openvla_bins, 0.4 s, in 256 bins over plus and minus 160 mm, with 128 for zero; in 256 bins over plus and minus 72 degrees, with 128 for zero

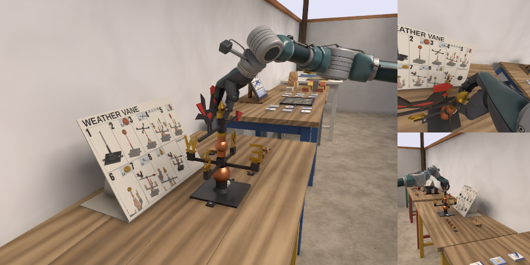R 68 -58 813, -18 97 19, -47 -25 84, 20, tips 14 29 124, 24 63 125, 6 63 125, -10 40 60, -21 40 54. Base. Camera 429, -2 -96 -28

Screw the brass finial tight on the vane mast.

128 127 127 129 154 136 14 129 129 129 128 128 128 128 128 128 128 128 127 128 128 127 128 128 128
